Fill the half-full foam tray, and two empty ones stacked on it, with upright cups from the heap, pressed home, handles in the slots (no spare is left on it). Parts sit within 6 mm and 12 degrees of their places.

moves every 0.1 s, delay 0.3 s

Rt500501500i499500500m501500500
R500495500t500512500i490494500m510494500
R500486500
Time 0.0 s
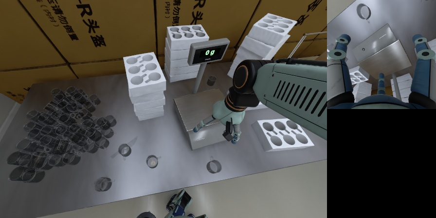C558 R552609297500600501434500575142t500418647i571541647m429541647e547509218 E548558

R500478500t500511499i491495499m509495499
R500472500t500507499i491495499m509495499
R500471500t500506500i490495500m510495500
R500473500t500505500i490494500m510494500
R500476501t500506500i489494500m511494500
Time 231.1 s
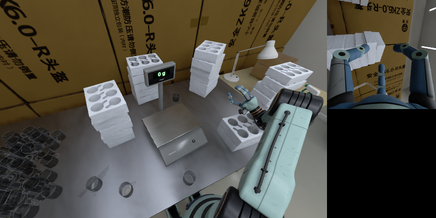C548 R610616395441464572553415502062t500460646i534519646m466519647e605572315 E478547

hold
hold
R495493505496501493500t500504500i496498500m504498500
R489485508492502483500
R485481507489501472500t500504500m504498500
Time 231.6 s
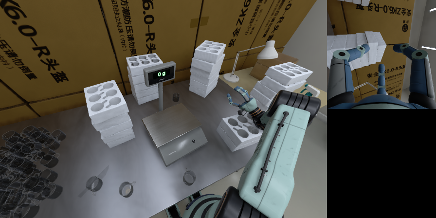C548 R610618395441464572553415502062t500460646i534519646m466519647e606574316 E478547

R485485504486500464500t500500501i500500501m501499500
R491488498484498461500t500504499i496498499m505497498
R497490490483495460500t500503500i498499500m501499500
R503491483483493460500t500504499i495497499m505497499
R507491478482491460500t500499501i501500501m499501501
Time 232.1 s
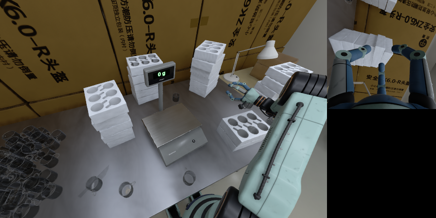C548 R604613398435507576511402518054t500464647i531518646m470517647e598553310 E478547

R512493471481488463500t500500501i501500501
R518494465480486465500m498501501
R524496457478484466500
R524497452477481467500
R513495451476478469500
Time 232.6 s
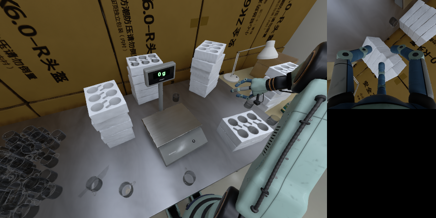C548 R608610385454571553441430541049t500467647i529516647m472516646e583531298 E478547

R496494453477477473500
R470493465483479481500
R447491477488481488500
R436491488493484494500
R434491494496487498500
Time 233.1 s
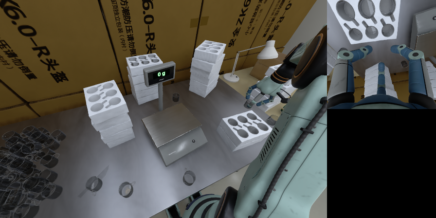C548 R614608359492599509404490525049t500467647i529516647m472516647e570521290 E478547

R434492497498489500500
R432492498498488501500
R433492498498489501500
R433492499499489502500
R433492499499489502500
